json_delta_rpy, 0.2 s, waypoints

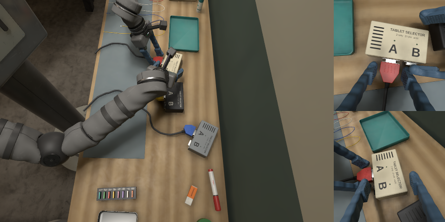R 498 288 909, -5 73 -68, 100 7 0, 83. L 426 330 880, 42 6 -91, 14 -99 0, 51. Camera 638 -146 1583, -10 36 -93, 91 40 6

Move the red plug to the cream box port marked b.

{"right": {"position": {"x": -0.2, "y": 1.2, "z": -5.8}, "rotation": {"roll": 0.0, "pitch": 0.0, "yaw": -0.1}, "grip": 0.68}, "left": {"position": {"x": 3.2, "y": 0.7, "z": -5.2}, "rotation": {"roll": -0.1, "pitch": -0.1, "yaw": 0.0}}}
